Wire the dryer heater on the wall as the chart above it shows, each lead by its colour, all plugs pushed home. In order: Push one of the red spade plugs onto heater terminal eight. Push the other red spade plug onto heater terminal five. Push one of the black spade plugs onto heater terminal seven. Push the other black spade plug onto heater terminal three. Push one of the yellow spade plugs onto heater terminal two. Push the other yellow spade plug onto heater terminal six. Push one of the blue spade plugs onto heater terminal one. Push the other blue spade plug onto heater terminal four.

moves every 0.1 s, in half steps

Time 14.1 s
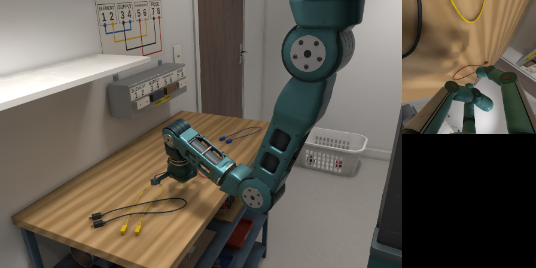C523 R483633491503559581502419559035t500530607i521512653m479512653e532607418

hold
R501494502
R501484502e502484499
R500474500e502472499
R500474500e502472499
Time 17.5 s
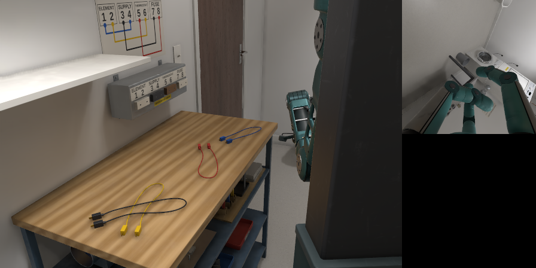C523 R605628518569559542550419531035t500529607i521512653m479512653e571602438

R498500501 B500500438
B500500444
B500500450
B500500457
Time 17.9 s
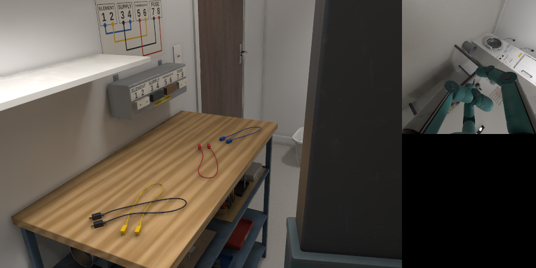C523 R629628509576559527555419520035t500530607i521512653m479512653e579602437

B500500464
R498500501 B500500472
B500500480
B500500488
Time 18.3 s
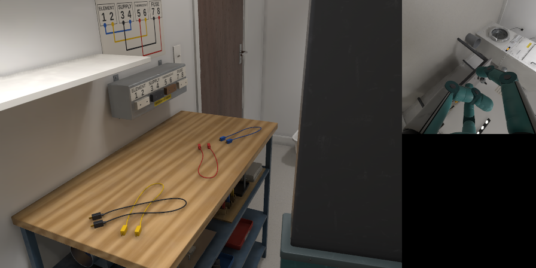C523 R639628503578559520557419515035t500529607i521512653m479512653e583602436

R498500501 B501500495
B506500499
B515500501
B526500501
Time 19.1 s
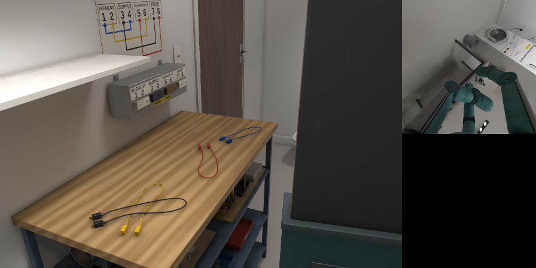C523 R645628523578559520557419515035t500530607i521512653m479512653e589602456

B563500500
B566500500
B567500500
B568500500
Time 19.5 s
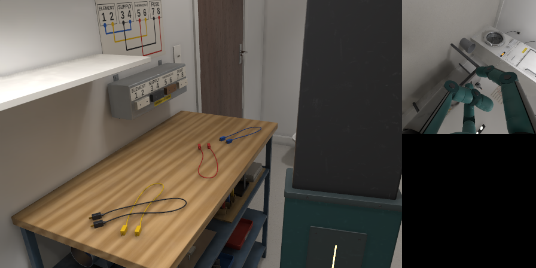C523 R653628551578559520557419515035t500530607i521512653m479512653e597602483

B567500500
B563500500
B557500500
B551500500
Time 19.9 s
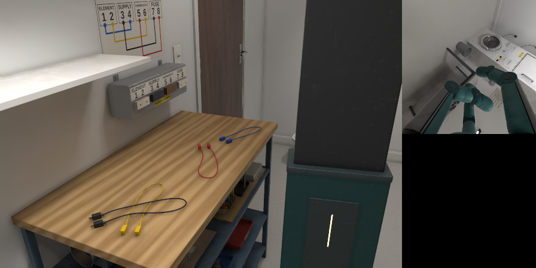C523 R661628577578559519557419515035t500530607i521512653m479512653e604602510

B543500500
B535500500
B525500500
B515500500
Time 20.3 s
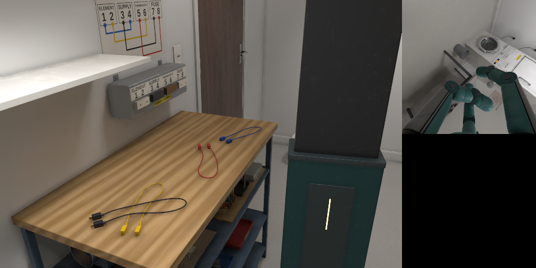C523 R665628592578559519557419515035t500529607i521512653m479512653e608602525

hold
B500500505
B499500512
B500500520
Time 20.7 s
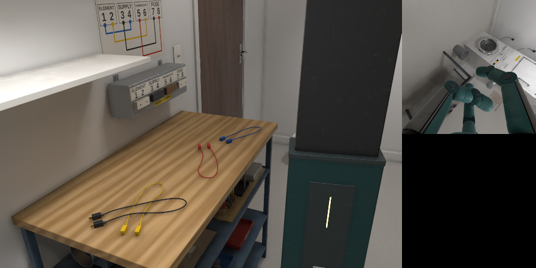C523 R663628594578559521557419516035t500530607i521512653m479512653e608602526

B500500527
R499502504 B500500535
B500500542
R498498499 B500500548
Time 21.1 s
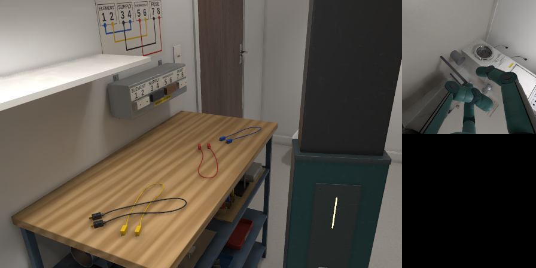C523 R652628601576559528555419521035t500529607i521512653m479512653e604602527

R498498499 B500500554
B500500559
B500500564
B500500569
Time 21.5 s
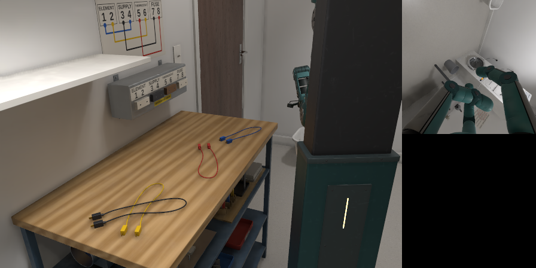C523 R634628608571559539551419529035t500530607i521512653m479512653e596602528

B500500574
B500500577
R498500499 B500500580
B500500582
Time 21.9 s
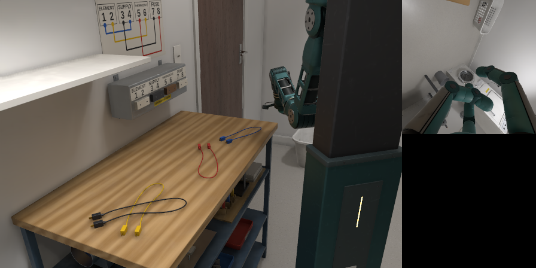C523 R600628614558559556542419541035t500530607i521512653m479512653e586602527

R500500500 B500500583
B500500584
B500500584
B500500584
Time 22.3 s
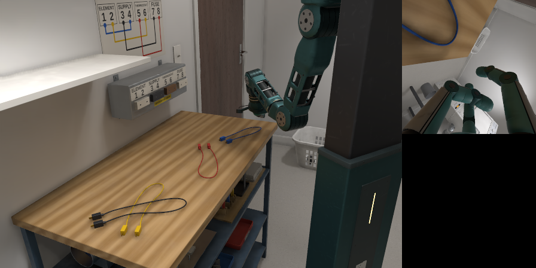C523 R568628611542559569530419550035t500530607i521512653m479512653e575602524

B500500583
B500500581
B500500578
B500500575
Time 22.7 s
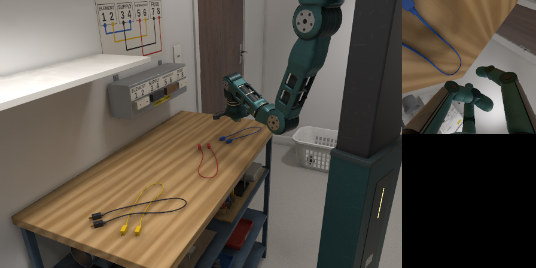C523 R537628600525559577517419556035t500530607i521512653m479512653e566602517

B500500571
B500500566
B500500560
B500500555
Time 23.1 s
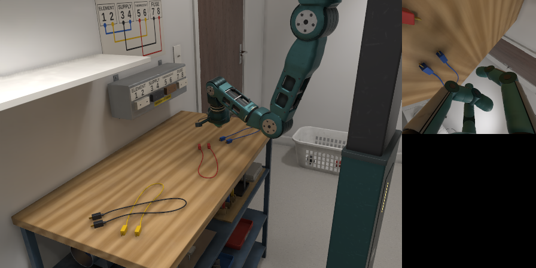C523 R515628586508559580505419558035t500529607i521512653m479512653e559602511

B500500549
R501500502 B500500543
B500500536
B500500530
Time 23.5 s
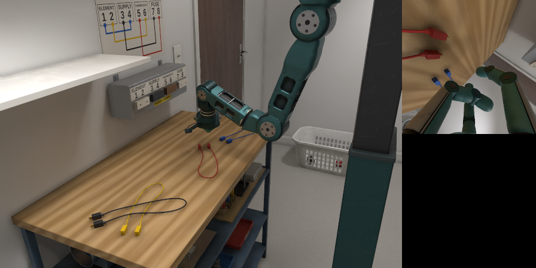C523 R502628575498559581498419559035t500530607i521512653m479512653e556602506

B500500522
R502500501 B500500514
B500500507
hold
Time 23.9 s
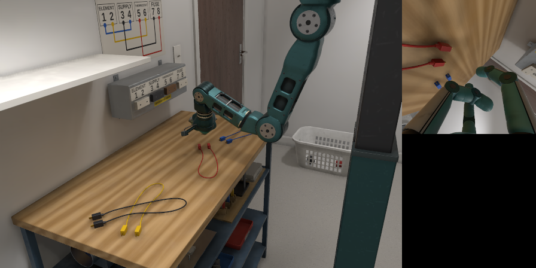C523 R498628570494559581495419559035t500529607i521512653m479512653e555602504

hold
R496512495498500501500
R493524490
R492534486496500501500
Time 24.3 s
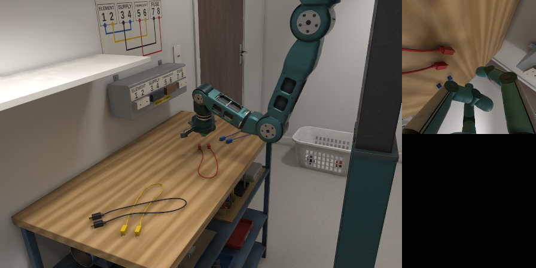C523 R497631569494559580495420559035t500530607i521512653m479512653e555602504

R489540483495500504500
R489546484493500504500
R492548488493498504500
R493546492495498504500
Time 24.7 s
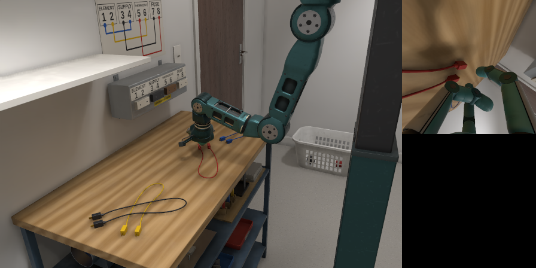C523 R495640566492563577497422563035t500530607i521512653m479512653e557602502

R496542493495498504500
R497530497
R499520498
R499510498
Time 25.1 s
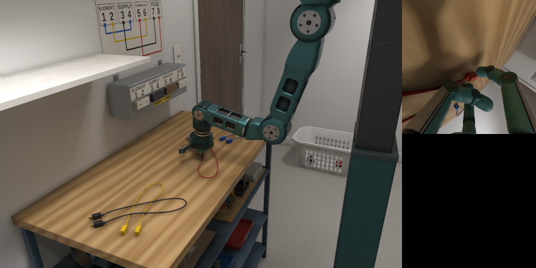C523 R494647565491564576498423564035t500530607i521512653m479512653e557602502

hold
hold
Ri492495500m508495500
Ri483490491m517490491
Ri483490491m517490491
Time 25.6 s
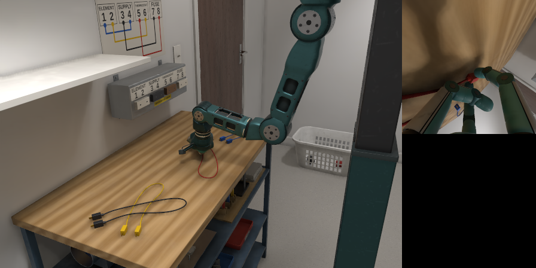C523 R494648565490564576498424564024t500530607i514508652m486508652e558602502

Ri483490489m517490489
Ri484491489m516491489
hold
Ri484491489m516491489
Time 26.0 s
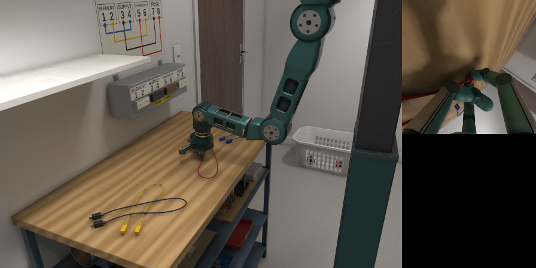C523 R494648565490564576498424564021t500529607i511507649m489507649e558602502

hold
hold
R500488500
R500478500
R500476500
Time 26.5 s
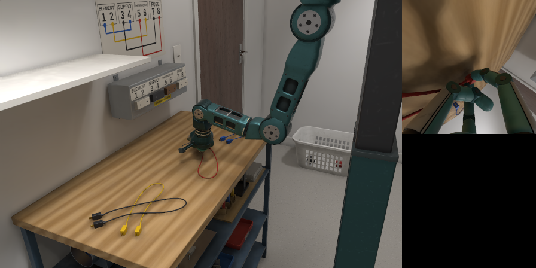C523 R494645565490564576498424564020t500529607i511507649m489507649e557602502

R500480500
hold
R500496500
hold
hold
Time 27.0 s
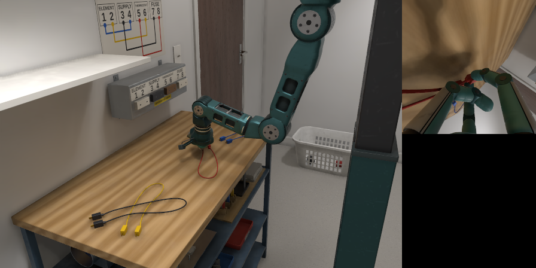C523 R494643565490564576497424564021t500530607i511507649m489507649e557602502

hold
R500498500e498506501
Re496514501
Re495520504
R500502500e495522504
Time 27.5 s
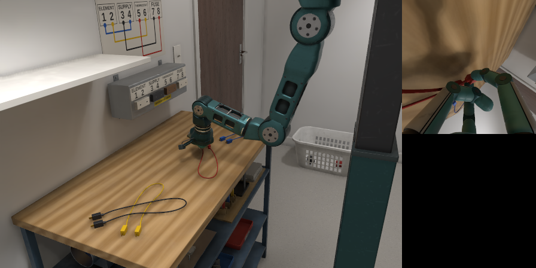C523 R494643565490564576497424564020t500529607i511507649m489507649e557605502

Re496516501
hold
hold
hold
hold
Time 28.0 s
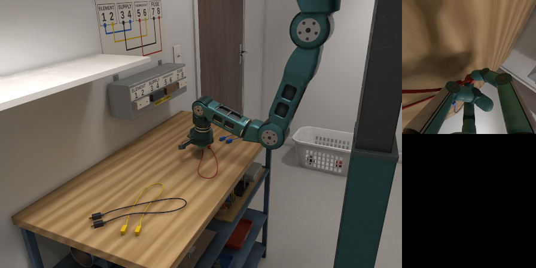C523 R494643565490564576498424564021t500530607i511507649m489507649e556607503

R491492513508498498500
R482484530519496494500
R482472558530494489500
R487462581540490482500
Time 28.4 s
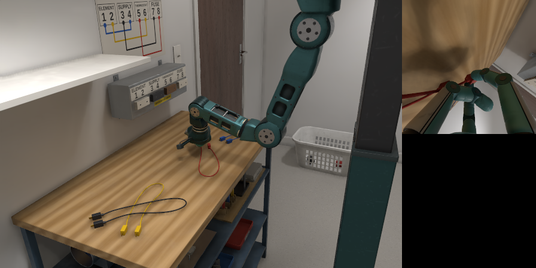C523 R492640570491557582494418557020t500529607i511507649m489507649e553606504

R494454593543486477500
R503454595544486474500
R509454593541486471500
R512452590540484465500
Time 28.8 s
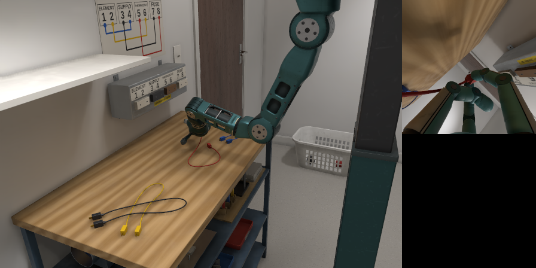C523 R491629593489528596471407524021t500530607i511507649m489507649e549604508

R516452587537484462500
R514454583534484461500
R515456579532484459500
R514456575531486457500
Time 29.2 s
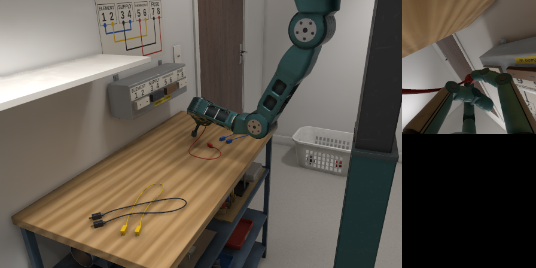C523 R494618611482507598444417496021t500530607i511507649m489507649e547602514

R513460571528486454500
R512462567524486453500
R510462562521488452500
R509462558521488452500
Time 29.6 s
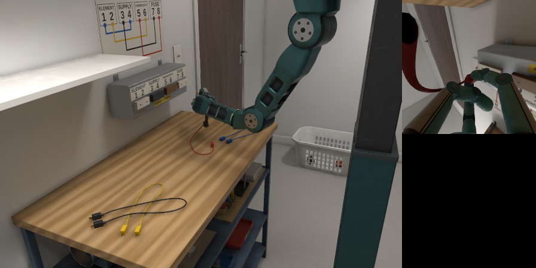C523 R496609626472497596421444475020t500529607i511507649m489507649e546599521

R506466555519490451500
R503468551517490451500
R499468544514490450500
R492470536513492452500
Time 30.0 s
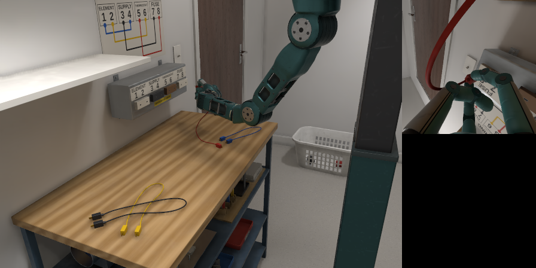C523 R497602637463497593409481463021t500530607i511507649m489507649e545596527

R477478528508494464500
R466486520504498480500
R467492514503500491500
R476498509
